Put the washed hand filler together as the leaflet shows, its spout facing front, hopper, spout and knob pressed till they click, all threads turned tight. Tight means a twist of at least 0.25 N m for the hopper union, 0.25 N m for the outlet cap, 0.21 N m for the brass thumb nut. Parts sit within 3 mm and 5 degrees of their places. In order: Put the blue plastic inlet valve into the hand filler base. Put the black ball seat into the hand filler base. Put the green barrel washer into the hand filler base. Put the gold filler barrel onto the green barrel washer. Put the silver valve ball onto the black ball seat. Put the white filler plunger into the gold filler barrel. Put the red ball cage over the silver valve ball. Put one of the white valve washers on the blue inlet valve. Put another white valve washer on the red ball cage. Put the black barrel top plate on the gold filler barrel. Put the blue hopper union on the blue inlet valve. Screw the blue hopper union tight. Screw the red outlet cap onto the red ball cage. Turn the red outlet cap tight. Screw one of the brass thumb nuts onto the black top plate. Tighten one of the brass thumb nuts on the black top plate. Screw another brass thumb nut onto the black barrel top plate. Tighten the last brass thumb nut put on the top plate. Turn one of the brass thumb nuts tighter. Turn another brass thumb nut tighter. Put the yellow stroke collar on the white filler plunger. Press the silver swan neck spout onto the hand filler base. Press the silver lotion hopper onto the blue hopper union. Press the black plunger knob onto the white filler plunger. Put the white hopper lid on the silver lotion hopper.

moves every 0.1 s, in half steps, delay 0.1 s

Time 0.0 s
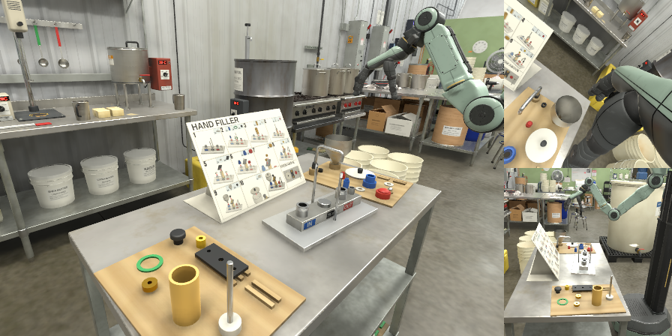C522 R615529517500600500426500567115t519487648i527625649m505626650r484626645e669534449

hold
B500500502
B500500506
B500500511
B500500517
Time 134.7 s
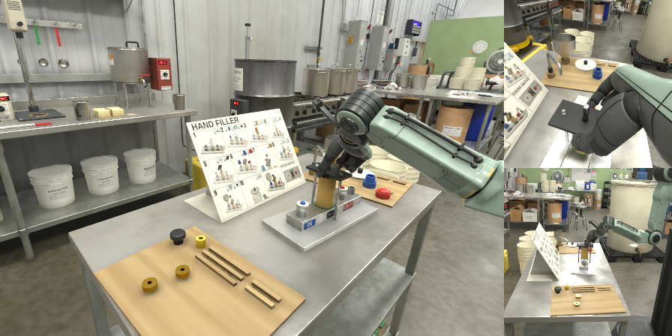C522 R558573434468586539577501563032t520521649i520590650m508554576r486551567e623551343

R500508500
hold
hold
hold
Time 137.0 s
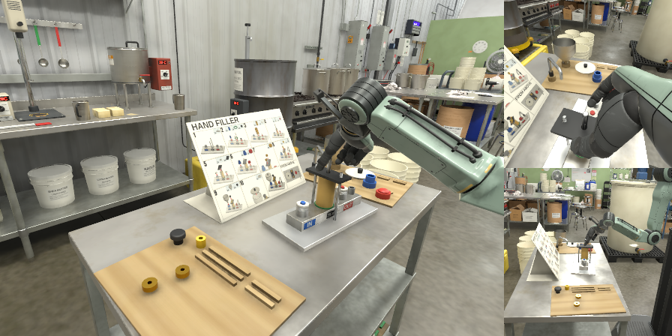C522 R558567434468586539577501563041t519515649i519597650m508552589r486549580e621551344

R498430520496492498500t500501500i500499500
R500428544491484493500t501505500i501495500m500500499r500500499
R505438564489478490500t500501500i500499500m499500500r500500501
R514474578490472487500t500503500i500497500r500499500
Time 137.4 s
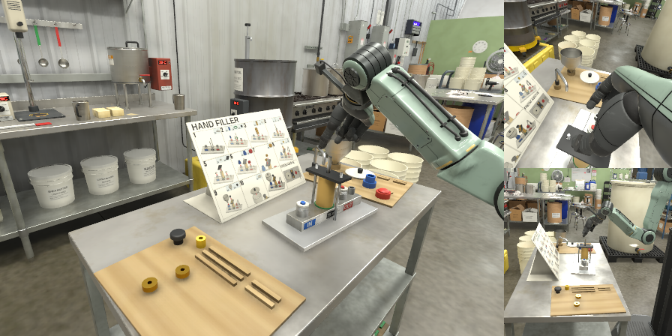C522 R558552440468589532572501570034t520520649i520592650m508552589r486549579e614550350

R524510583489470486500t500499500i500501500r500500501
R537534583489470486500t500500499
R545544580492470486500t500499500
R554548575494470485500
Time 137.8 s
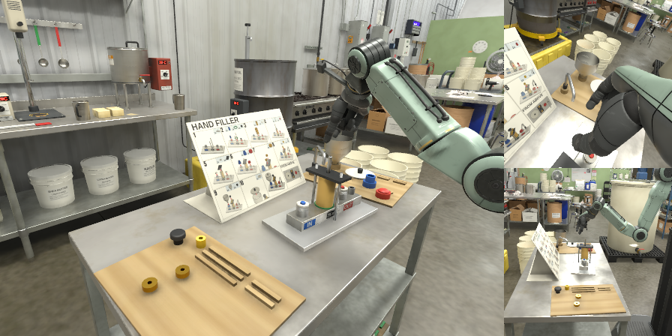C522 R564555458472595516554501584033t520520648i520592650m507552590r486548580e610547361

R560548569495472484500
R566548563496474486500t500501500
R571548560496474486500
R575546556496476486500
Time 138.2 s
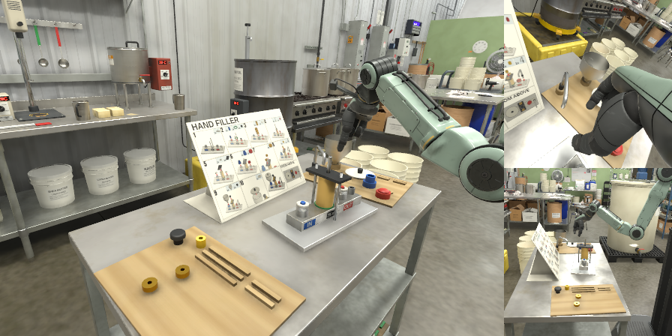C522 R578565473481598506534501594034t519520649i520592650m507552590r486548580e614546367

R576546550498476485500
R579548546499478487500
R581548543499478487500
R582550537499478487500
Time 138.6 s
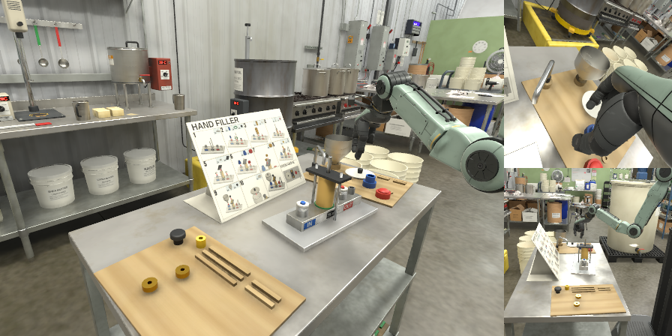C522 R596575484491600500516501599033t519520649i520592650m507552590r486548580e619545373

R578552533500480488500
R563556523502486492500
R544560516503492493500
R522556506501496495500
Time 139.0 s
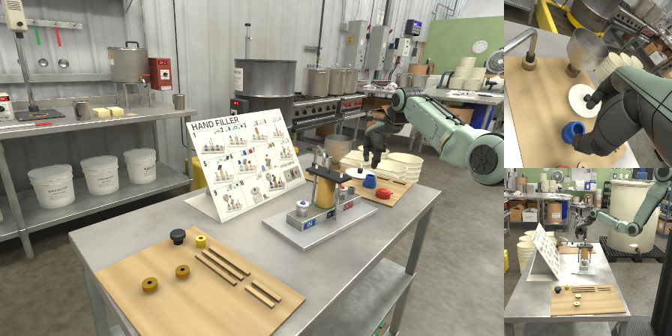C522 R612586491498600499502501600033t519520649i520592650m507552590r486548580e623544377

R509544499501498497500
R503526498
hold
hold
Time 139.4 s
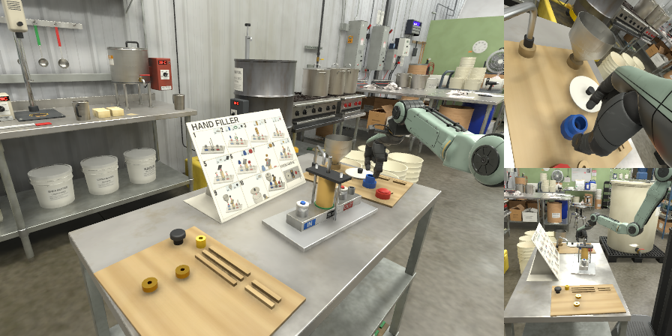C522 R614594492500600500501500600033t519520649i520592650m507552590r486548580e625544376

R497502499
R497504499t500502500i499499500
R499518498t500505500i499495500
R500530500
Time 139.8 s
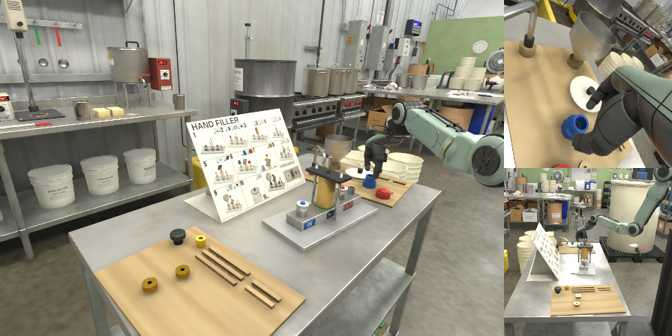C522 R614595492500600500501500600032t520521649i520592650m507552590r486548580e624544376

R500530500502500499500t500504500i500495500
R498520501t500504500i501494500
R499510498t500504500
Rt500504500i500495500
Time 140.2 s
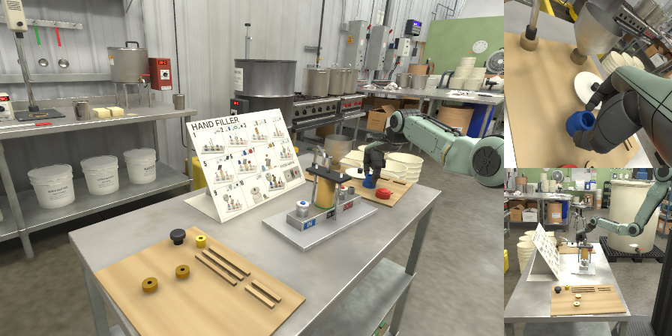C522 R613600492500600500501500600023t520526649i520586650m507552589r486548580e624545376

Rt500504500i500495500
Rt500504500i500495500
Rt499504500i500494500
Rt499500500i500497500
Rt500504499i500495499m501500499r500500499
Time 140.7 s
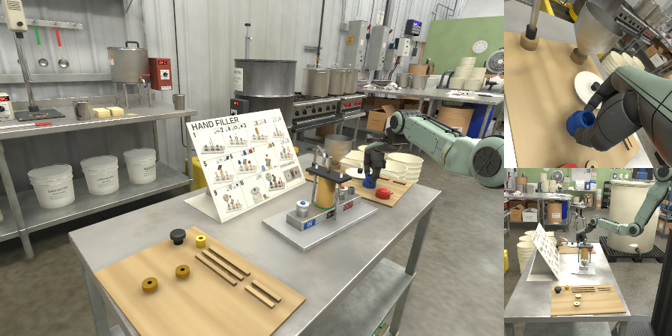C522 R614600492500600501501499600017t520531649i520580651m507552589r486548580e624545375

Rt501509497i501491497m501500497r500500496
Rt502514496i502487496m500500496
Rt501513497i502488497m500500496r500500496
Rm500500496r500500497
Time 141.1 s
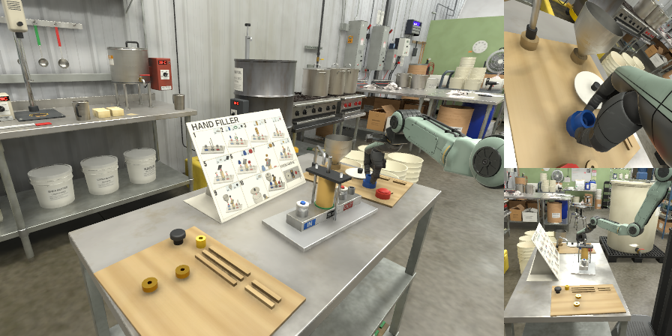C522 R614601492500600501501499600015t520532648i520578650m508552587r486549577e624545375

Rm500500496r500500497
R500496500m500500496r500500497
R498480501m500500496r500501497
R495462499
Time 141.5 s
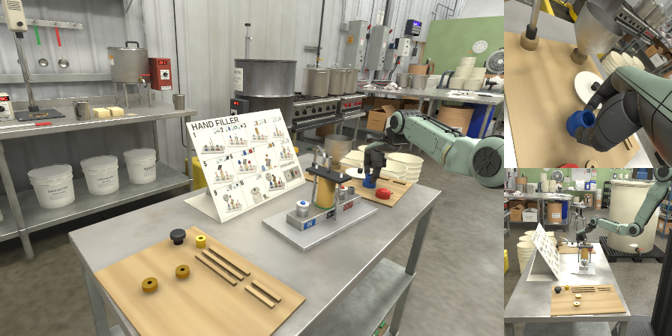C522 R614600492500600501501499600015t520532648i521579650m508552581r486549573e624545375

R482446492500498500500m500500497r500501497
R466438485498494501500
R445438477498492501500m500501498r500501497
R426440469500490500500
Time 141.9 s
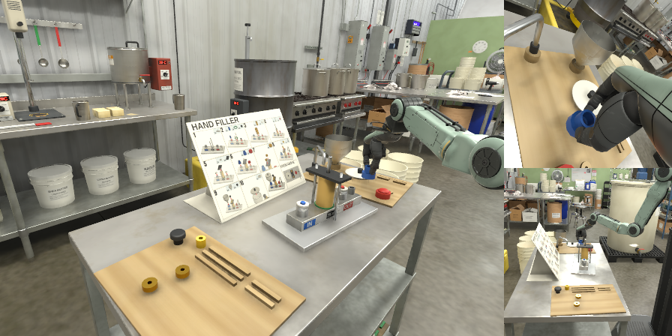C522 R610589490500600501499499600015t520532648i521579650m508552578r486550570e623545375

R419444462500488500500
R420446459498488501500
R423446457498488501500
R424446454497488499500
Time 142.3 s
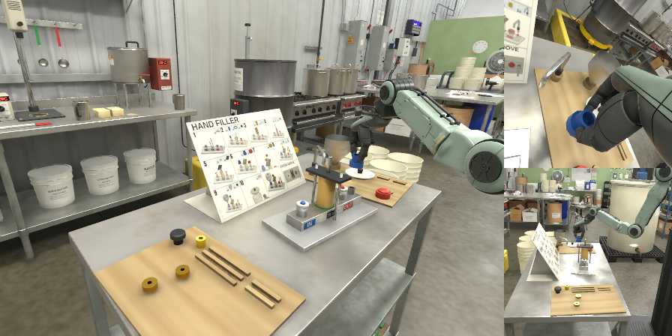C522 R593577482500600501491499600015t520532648i521579650m508553577r486551568e619546372

R425446449497488499500
R427446448500486500500
R429446447498486501500
R431446443498488501500
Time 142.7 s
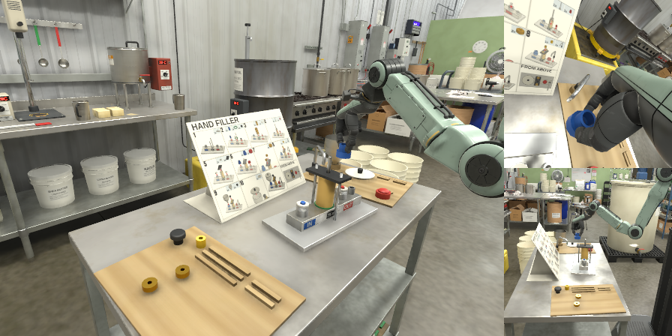C522 R577565471501600502482499598015t520532648i521579650m508553577r486551568e615546370

R434446439498488501500
R434446437498486501500
R439444436498486501500
R441446432498486501500
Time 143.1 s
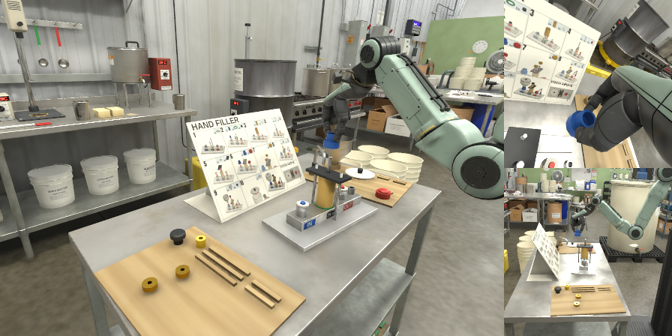C522 R563553458500600502472498596015t520532648i521579650m508553577r486551568e611546368

R442450430497486499500
R444462426497486499500
R448496424498486501500
R453534425498486501500
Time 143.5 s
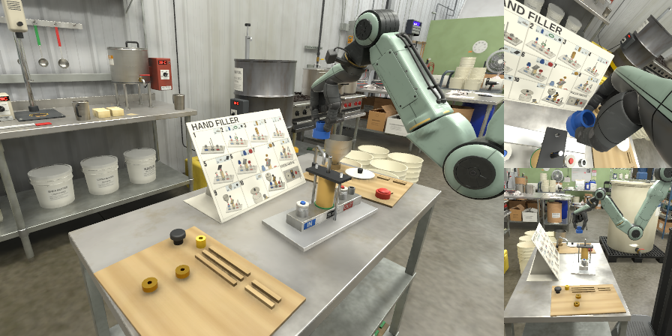C522 R550542442500600502463499593015t520532648i521579650m508553577r486551568e605545367

R462562432498488501500
R470578441498490501500
R478588450498490501500
R484592461500492500500
